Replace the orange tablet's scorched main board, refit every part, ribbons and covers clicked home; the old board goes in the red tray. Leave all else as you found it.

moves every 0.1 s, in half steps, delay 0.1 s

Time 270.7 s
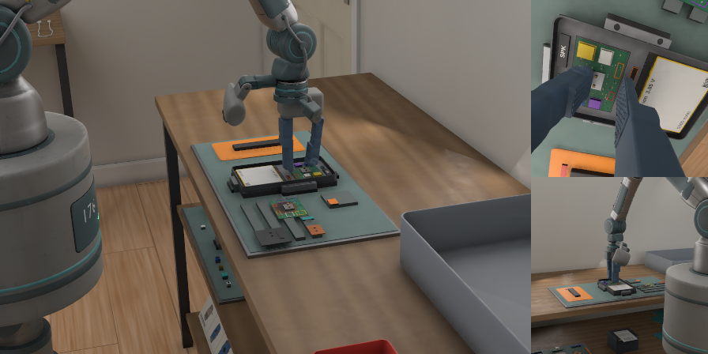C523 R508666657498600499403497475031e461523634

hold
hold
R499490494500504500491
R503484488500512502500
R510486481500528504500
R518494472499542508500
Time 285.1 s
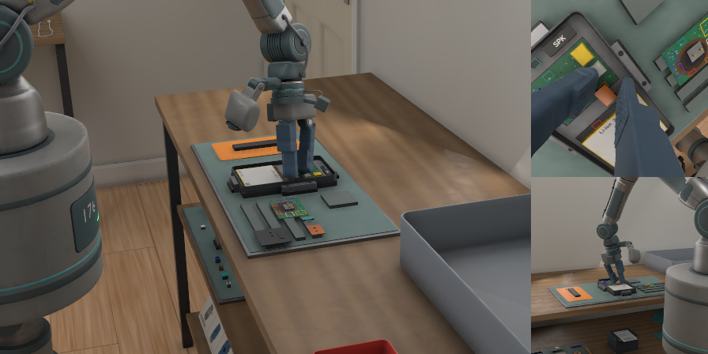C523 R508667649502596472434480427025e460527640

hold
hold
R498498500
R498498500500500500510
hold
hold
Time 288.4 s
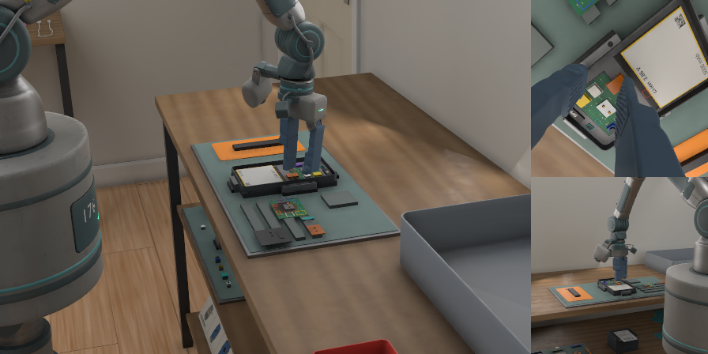C523 R508664653493600499426495568036e462522631

R497498506499558492500
R500498504499550492500
R498498502499538494500
R498502500498524498500
R498504500500512498500
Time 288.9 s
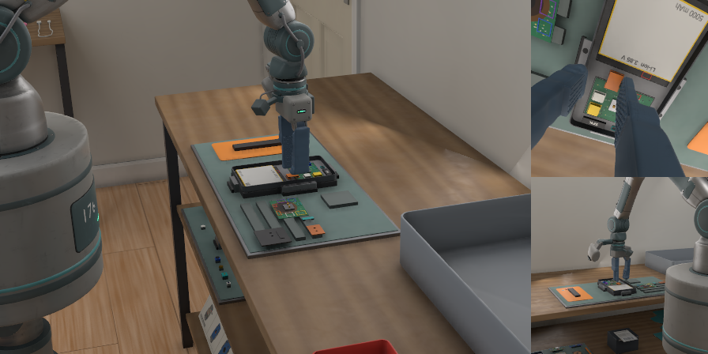C523 R508664655500600500469500595036e460521632

hold
R498498498500502500500
R498498498
hold
hold
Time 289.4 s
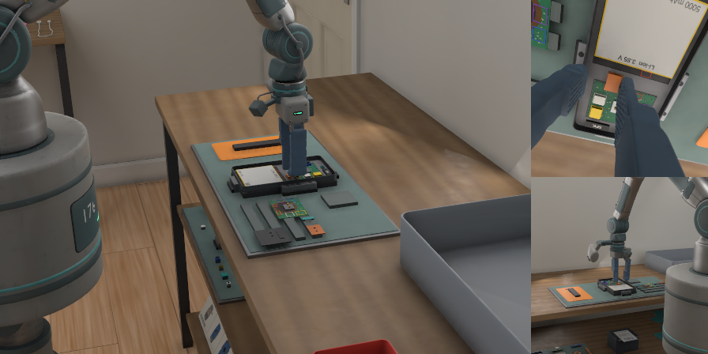C523 R508665655500600499475501597036e460521633

hold
R499498496
R499500490
R500504486
R502508486
R499506490
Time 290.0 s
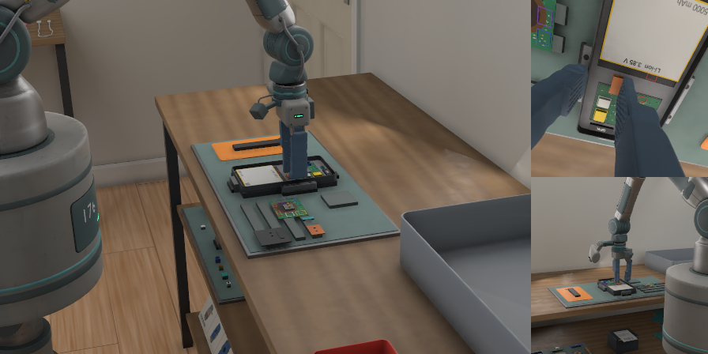C523 R508666653500600499475501597036e461522632

R499502496
hold
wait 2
R500500500
R500502500
R500504500
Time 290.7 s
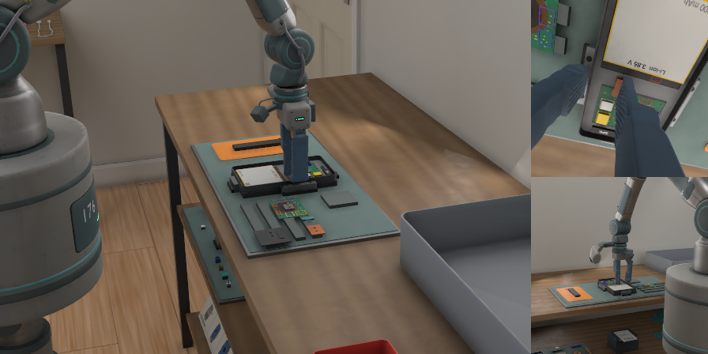C523 R508667652500600499475501597036e461522631

R498506500
R498508500
R498510500
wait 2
R498508500
R500504500
R500502500
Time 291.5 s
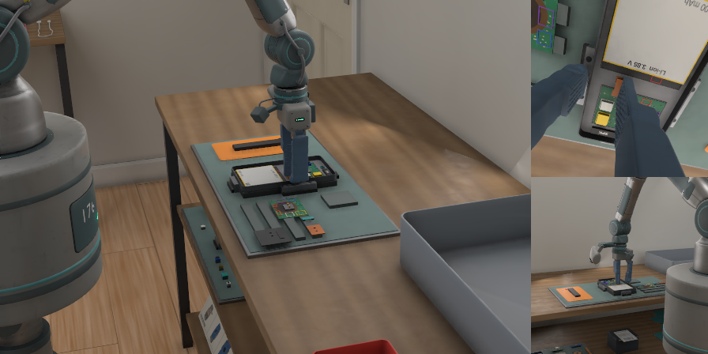C523 R508668652500600499475501597036e462523632

R500500500
hold
R498498500
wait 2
R497490506
R498482516
R497482540502498500500
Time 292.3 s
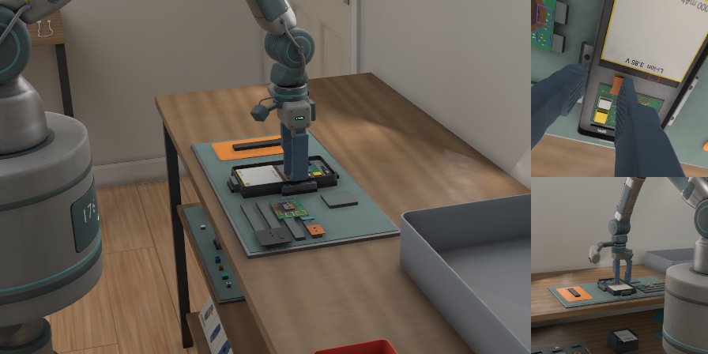C523 R508667654500600499475501597036e461522632

R496490564
R495496588502500500500
R493498602504500500500
R495498606
R495498604504500500500
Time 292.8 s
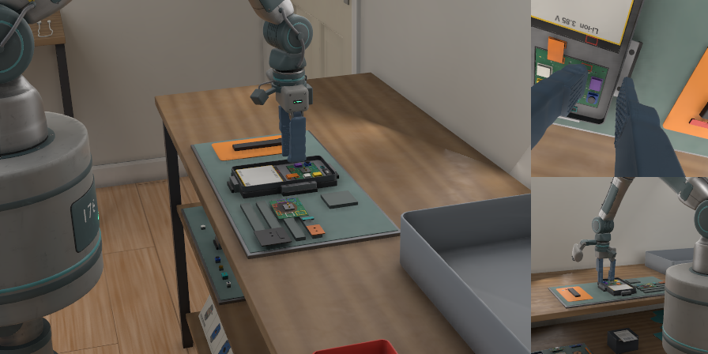C523 R508665675500600501474499597036e458525641

R495496606
R495496604504500500500
R495498602504498500500
R494500594504498499500
R495506574504500499500
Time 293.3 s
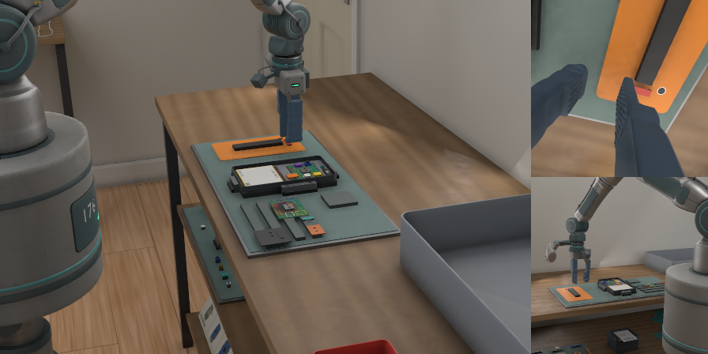C523 R507665704499600503473497596036e455535655

R496514552504500500500
R499520526
R499518506
R498508498
hold
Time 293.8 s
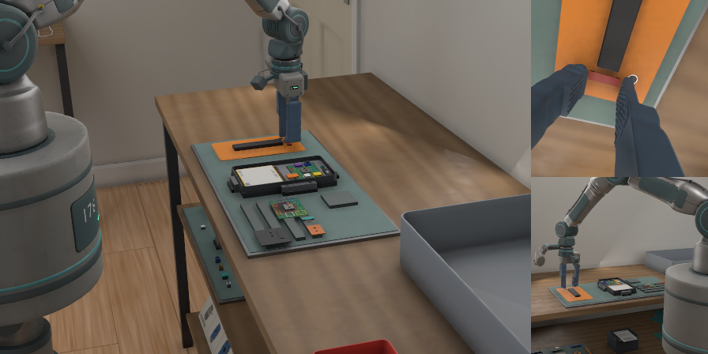C523 R507670714499600504473496596036e454543661

hold
hold
R498500498
R498502498
R498502498
R498502498
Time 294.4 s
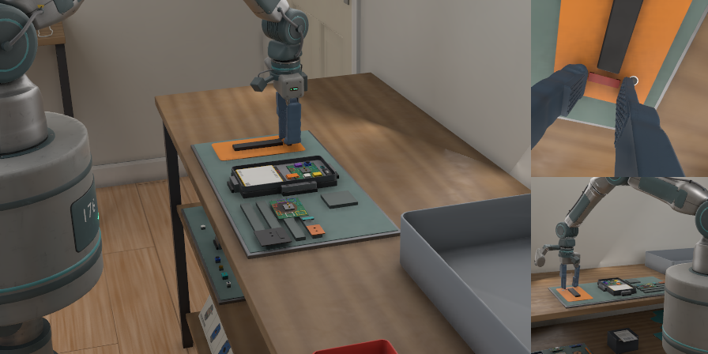C523 R507671714499600504473495596036e454544661

R499500496
R501498494
R501496492
R501496490
R501496488
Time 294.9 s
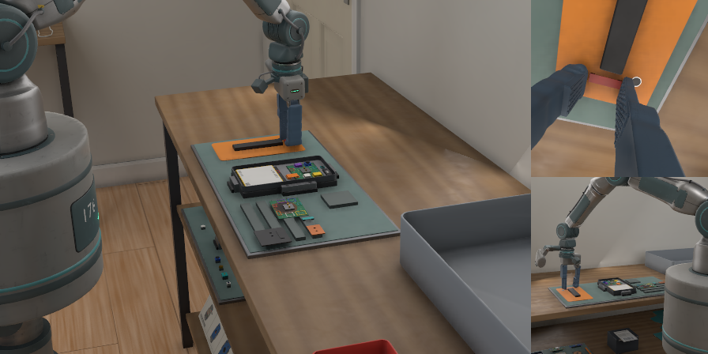C523 R507671713499600505473495596036e455544661

R502496486
R502498484
R504498482
R504496482
R504496482
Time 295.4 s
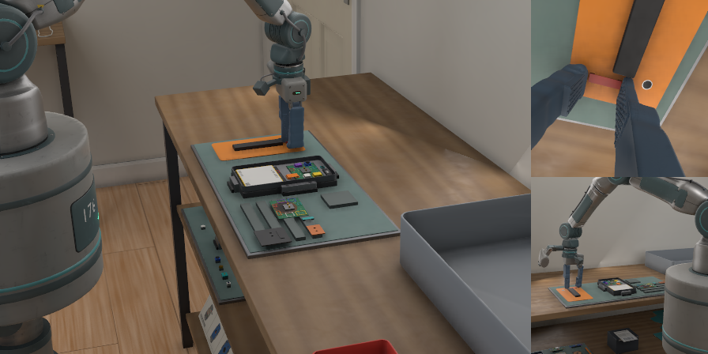C523 R508671710499600505473495596036e456543659

R504496484
R504496486
R501496488
R501498488
R501498490
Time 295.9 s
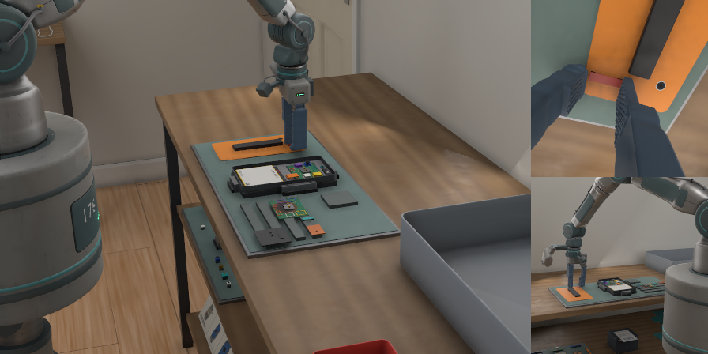C523 R510671706499600505473495596036e457542658

hold
R499496496
R499496496
hold
hold
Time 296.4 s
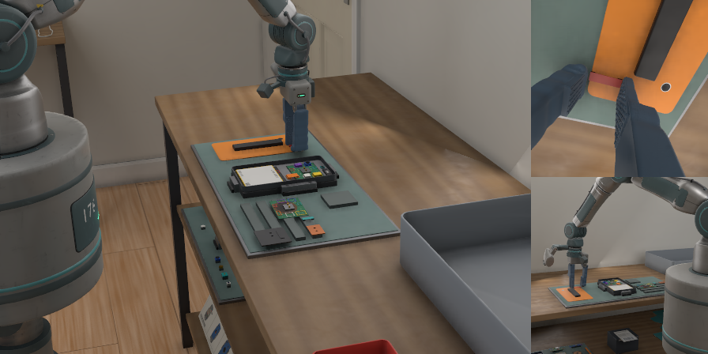C523 R510671705499600505473495596036e457541657

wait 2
R499496496
R497496496504500500500
R492496497506500501500
R486498496510500503500
R482498496514500504500
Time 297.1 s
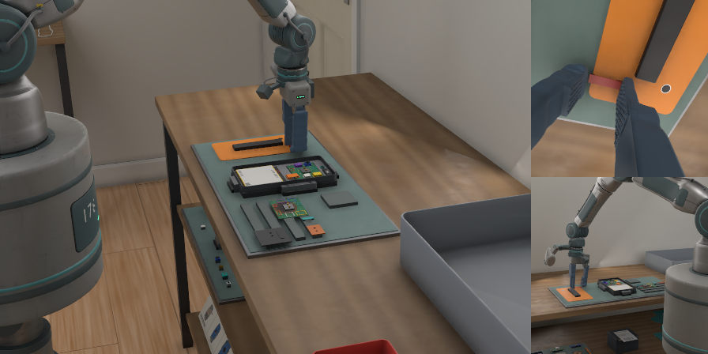C523 R510671704498600507473493596036e457540656

R485496494514500504500
R489496495510500501500
R495500495
R496502498
hold
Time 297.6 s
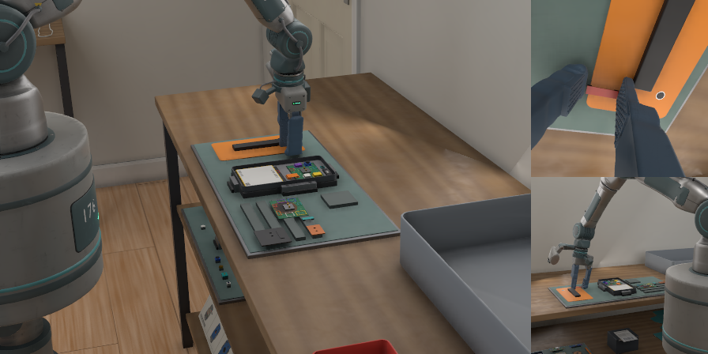C523 R507672703496599516473484595036e458538653

hold
R496498500
hold
R496498498
R496500498500500500496
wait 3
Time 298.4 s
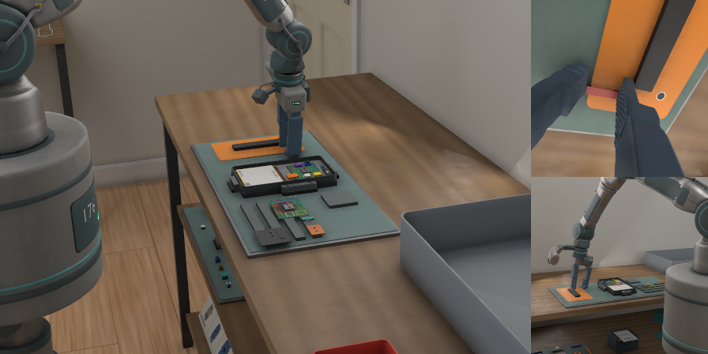C523 R507672703496599515473484595033e458538654

hold
hold
hold
R496500498
hold
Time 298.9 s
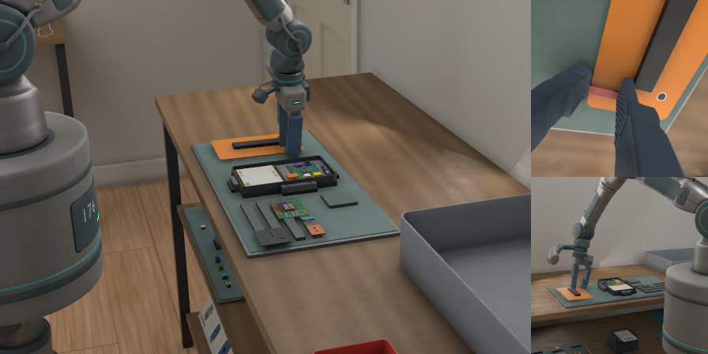C523 R507671703497599515473484595032e458538654

R496498500
hold
R496496498
R498494498
hold
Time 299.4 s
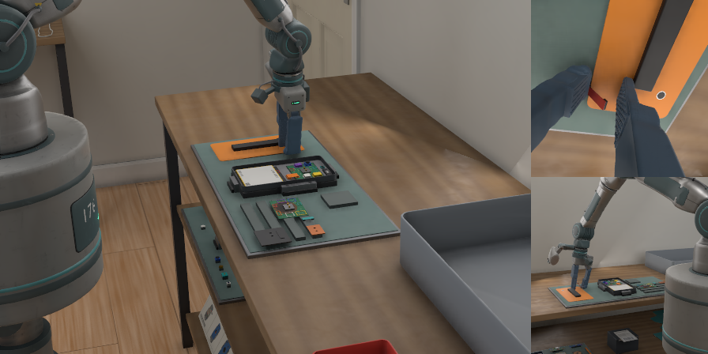C523 R506671703496599515473484595032e458537653

R500494500
hold
hold
hold
R499494496
R500490496500498500492
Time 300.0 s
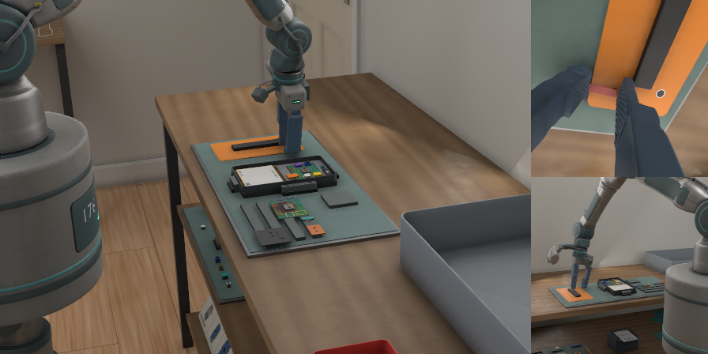C523 R506671704496599515473484595032e458537653

R500484496500496500500
R499480496500490500500
R497484496498474500500
R499490496496460498500
R499496496494448497500
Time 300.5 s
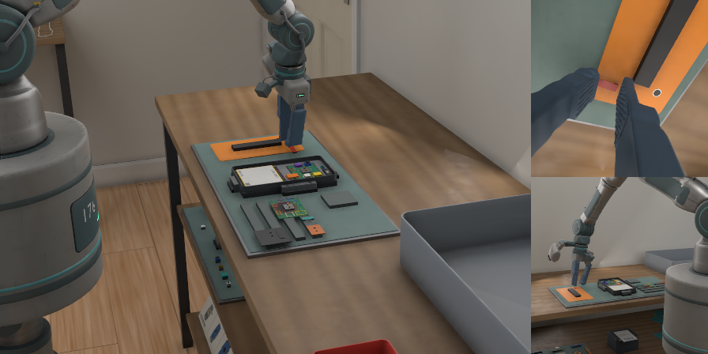C523 R507668703494599514460485590024e457535653

R499498496492438497500
R499498496493436495500
R499496494495436493500
R499496492497436494500
R501496494497436494500
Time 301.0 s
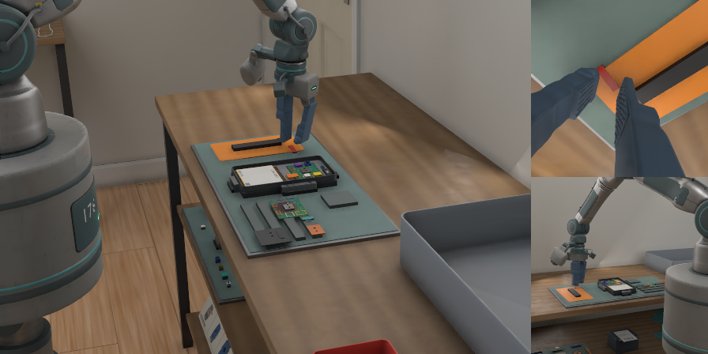C523 R507668702494600504416492554024e457538655

R499498494497436494500
R499498496497436492500
R499496494499438492500
R499496494499442494500
R501498494501452494500
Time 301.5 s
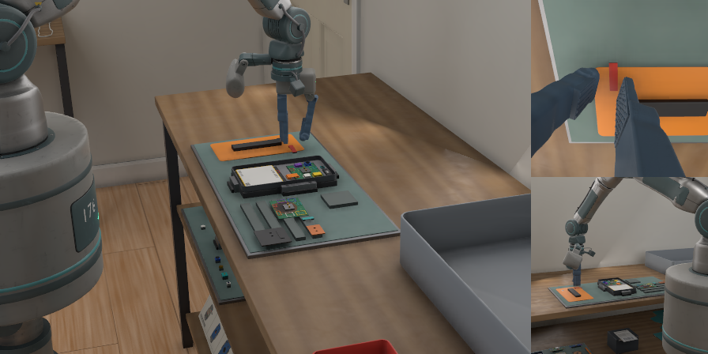C523 R507668700499600500400499496024e455537656

R499502496500464496500
R499508496500480498500
R498512498500492498500
hold
hold
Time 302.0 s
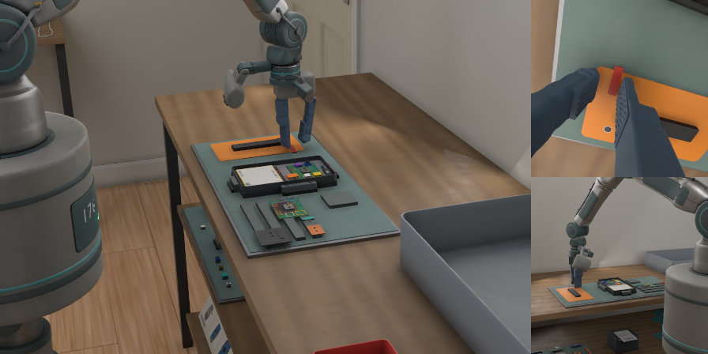C523 R507670700502600500404502473024e455537656

R498496500500500500500
hold
hold
R498500498500500502500
R498504498
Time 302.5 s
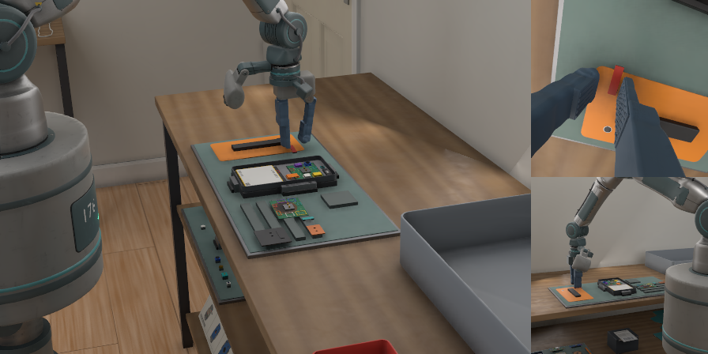C523 R507670700502600500404502473024e455537657

R500504498500500502500
R500502498
R500500498500502500500
R502498500500504500500
R502498500500508500500
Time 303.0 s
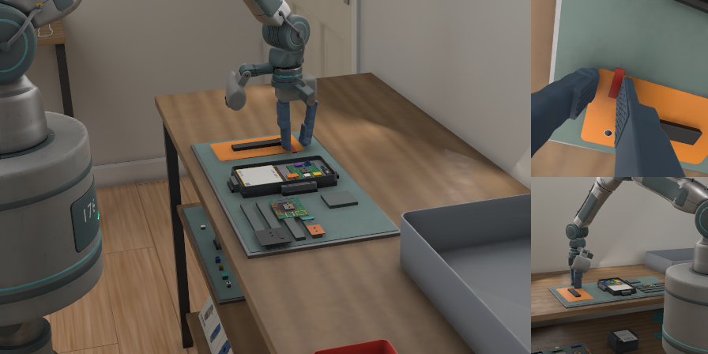C523 R508671700500600500404500474024e456539657

R502498498500512500500
R502496498500516500500
R504496499500520500500
R504496499500524500500
R504496500500526498500
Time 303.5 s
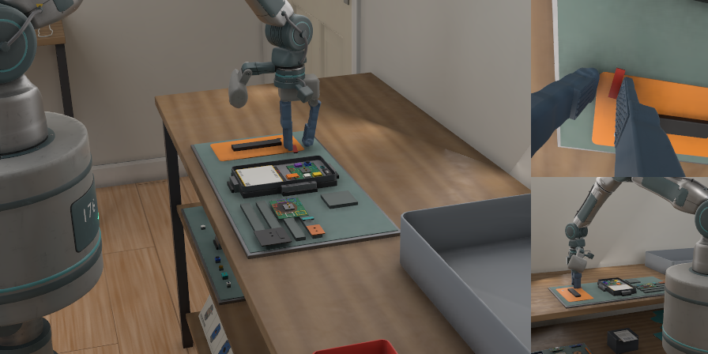C523 R509672700500600499401500486024e457540657

R504496500502524498500
R504498499502524500500
R506498499500524500500
R504496499500524500500
R502496498500522500500
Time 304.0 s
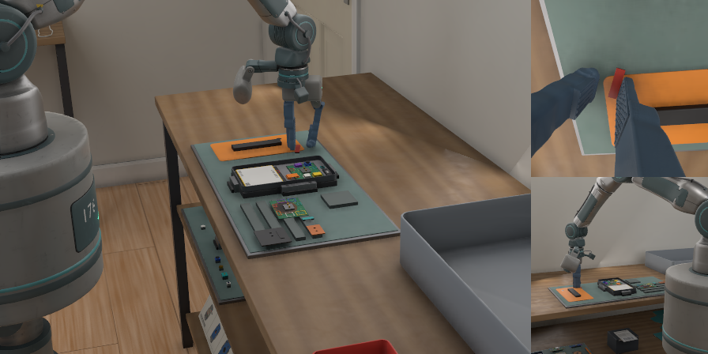C523 R511671701500600500401500512024e457541657

R502496498500518500500
R502498498500514500500
R502498498500512498500
R500498498500508498500
R498496500500504500500
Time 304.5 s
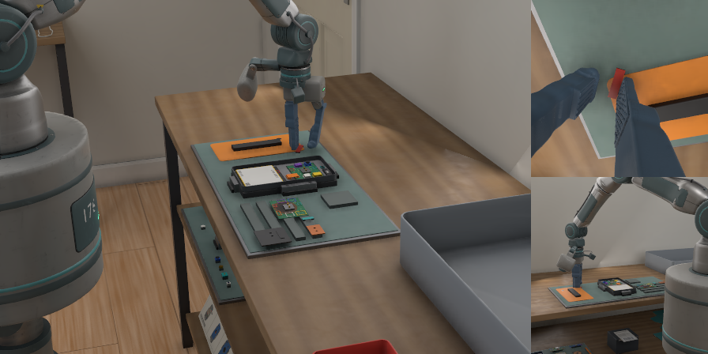C523 R512672701501600499404501527024e458542656

hold
R496494500
R494490499
R494486499
hold
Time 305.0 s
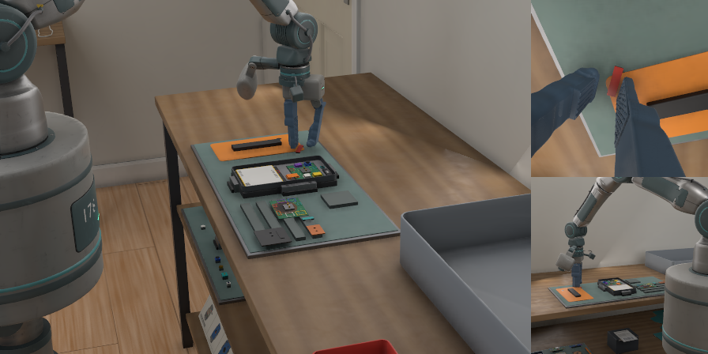C523 R512671701500600499404500528024e457541656

R498494498
hold
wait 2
R498494498500494500513
R499490496500486500500
R501490492498472502500
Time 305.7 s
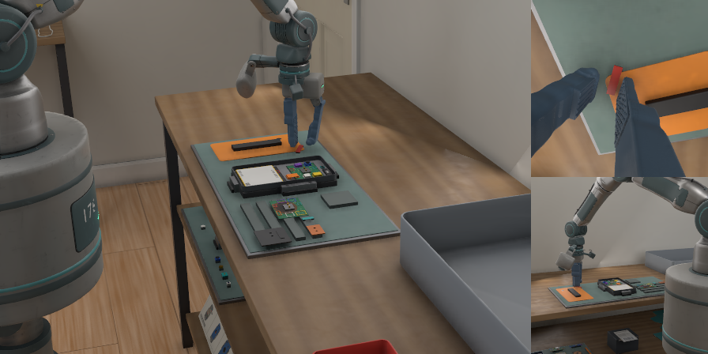C523 R512670701500600499403500526024e457540656

R501494490498458502500
R501498488496448501500
R500496488496440501500
R500496488494436501500
R500496486494436501500
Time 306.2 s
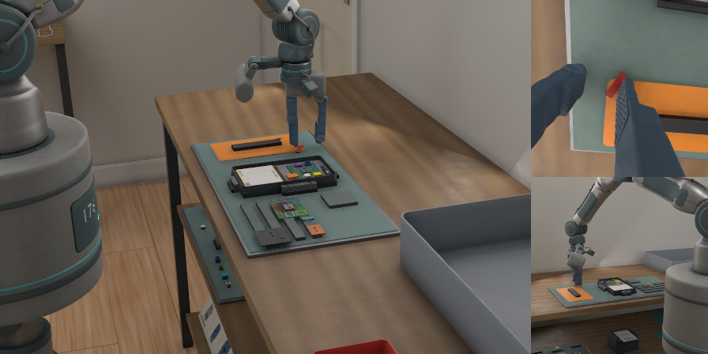C523 R512669699499600496401499485037e457540656

R502498486494438501500
R502498486494438499500
R502498486494438497500
R500496488494442497500
R499496490496452500500
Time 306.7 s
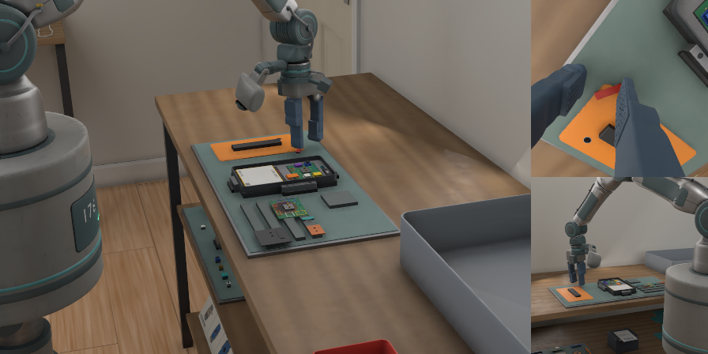C523 R513669695503600491427496432037e457540656

R499500492496464500500
R501506494498478498500
R499508496500490498500
R499504496
R498500498500500500500
